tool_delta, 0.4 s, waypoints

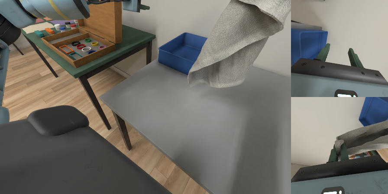R 239 -160 280, 10 24 96, -2 97 -24, 8. L 9 72 593, 55 25 80, 14 -97 21, 59. Base. Head 34 49. Camera 400, 0 75 66, 100 0 0

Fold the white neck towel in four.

R523464485503510503496 L500501500500500500500 B500500500
